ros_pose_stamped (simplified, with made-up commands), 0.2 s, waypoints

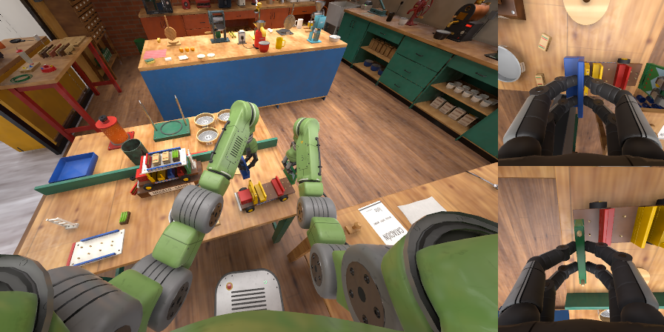R 572 -265 175, 0 1 -100, -21 98 1, 5, tips 19 -11 145, 18 10 146, -18 12 145, -18 -10 145. L 548 -34 270, -1 1 -100, 24 -97 -1, 2, tips 19 8 145, 18 -10 146, -18 -9 146, -18 9 145. Base. Camera 108 -9 843, 60 -6 -80, -9 -100 0
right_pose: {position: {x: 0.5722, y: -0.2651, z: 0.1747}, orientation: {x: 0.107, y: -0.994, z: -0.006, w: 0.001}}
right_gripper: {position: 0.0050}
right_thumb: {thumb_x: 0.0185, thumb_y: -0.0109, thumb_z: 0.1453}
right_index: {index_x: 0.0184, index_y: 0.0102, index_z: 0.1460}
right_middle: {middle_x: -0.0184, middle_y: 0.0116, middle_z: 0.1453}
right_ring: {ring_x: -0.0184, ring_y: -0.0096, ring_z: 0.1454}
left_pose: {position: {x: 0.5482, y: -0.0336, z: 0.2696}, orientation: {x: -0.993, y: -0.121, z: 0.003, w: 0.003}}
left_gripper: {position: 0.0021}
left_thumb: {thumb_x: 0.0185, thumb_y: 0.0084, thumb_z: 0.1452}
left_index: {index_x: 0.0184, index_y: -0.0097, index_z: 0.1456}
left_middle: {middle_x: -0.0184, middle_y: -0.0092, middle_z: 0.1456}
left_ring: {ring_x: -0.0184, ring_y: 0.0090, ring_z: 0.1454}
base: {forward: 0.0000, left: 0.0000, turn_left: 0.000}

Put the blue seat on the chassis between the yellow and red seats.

right_pose: {position: {x: 0.5514, y: -0.2419, z: 0.1428}, orientation: {x: 0.102, y: -0.995, z: -0.011, w: 0.005}}
right_gripper: {position: 0.0000}
right_thumb: {thumb_x: 0.0185, thumb_y: 0.0160, thumb_z: 0.1289}
right_index: {index_x: 0.0174, index_y: -0.0308, index_z: 0.1170}
right_middle: {middle_x: -0.0194, middle_y: -0.0273, middle_z: 0.1193}
right_ring: {ring_x: -0.0194, ring_y: 0.0275, ring_z: 0.1204}
left_pose: {position: {x: 0.5547, y: -0.0628, z: 0.2253}, orientation: {x: -0.993, y: -0.121, z: 0.000, w: 0.000}}
left_gripper: {position: 0.0000}
left_thumb: {thumb_x: 0.0185, thumb_y: -0.0184, thumb_z: 0.1278}
left_index: {index_x: 0.0184, index_y: 0.0298, index_z: 0.1173}
left_middle: {middle_x: -0.0184, middle_y: 0.0297, middle_z: 0.1174}
left_ring: {ring_x: -0.0184, ring_y: -0.0293, ring_z: 0.1186}
base: {forward: 0.0000, left: -0.0007, turn_left: 0.000}
